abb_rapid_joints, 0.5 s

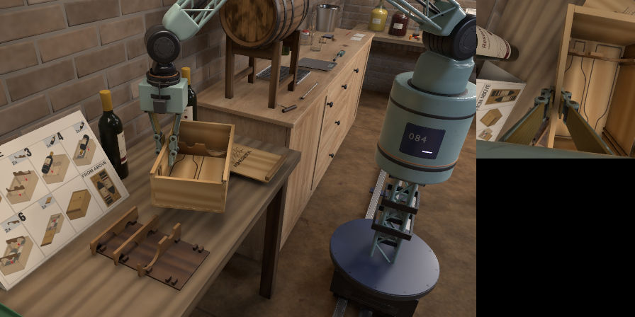R joints 46 58 76 0 45 -69, 690 -690 142, 2 -2 -100, -39 92 -2, 9. Torso joints 241. Camera 1475 -87 730, -78 -36 -52, -44 90 3
MoveAbsJ [46.3,58.1,75.6,0.3,44.8,-69.4], vmax, fine, tool0;
g_MoveTo 9.5;
Set_torso [240.7];

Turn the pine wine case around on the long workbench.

MoveAbsJ [43.8,59.3,72.6,1.3,47.8,-95.7], vmax, fine, tool0;
g_MoveTo 0.4;
